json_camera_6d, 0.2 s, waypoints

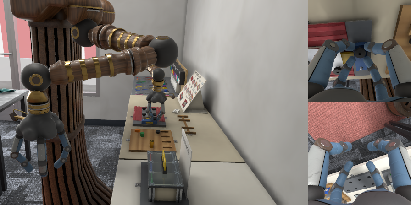R -350 198 821, -5 96 29, 93 -6 37, 60, tips 0 -40 179, 40 0 179, 0 40 179, -40 0 179. L 6 94 1710, -7 96 29, 68 26 -69, 38, tips 0 29 179, 29 0 179, 0 -29 179, -29 0 179. Base. Camera 644, 5 -96 -29
{"right": {"position": [-0.350, 0.198, 0.821], "rotation": [-0.373, -0.289, 0.882, 0.926, -0.062, 0.372], "gripper": 0.060, "thumb": [0.000, -0.040, 0.179], "index": [0.040, 0.000, 0.179], "middle": [0.000, 0.040, 0.179], "ring": [-0.040, 0.000, 0.179]}, "left": {"position": [0.006, 0.094, 1.710], "rotation": [0.728, -0.147, 0.670, 0.682, 0.256, -0.685], "gripper": 0.038, "thumb": [0.000, 0.029, 0.179], "index": [0.029, 0.000, 0.179], "middle": [0.000, -0.029, 0.179], "ring": [-0.029, 0.000, 0.179]}, "base": [0.000, 0.000, 0.000]}

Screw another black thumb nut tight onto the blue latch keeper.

{"right": {"position": [-0.350, 0.198, 0.820], "rotation": [-0.373, -0.289, 0.881, 0.926, -0.062, 0.372], "gripper": 0.060, "thumb": [0.000, -0.039, 0.179], "index": [0.040, 0.000, 0.179], "middle": [0.000, 0.040, 0.179], "ring": [-0.040, 0.000, 0.179]}, "left": {"position": [0.007, 0.094, 1.709], "rotation": [0.430, -0.234, 0.872, 0.901, 0.176, -0.397], "gripper": 0.038, "thumb": [0.000, 0.029, 0.179], "index": [0.029, 0.000, 0.179], "middle": [0.000, -0.029, 0.179], "ring": [-0.028, 0.000, 0.178]}, "base": [0.000, 0.000, 0.000]}
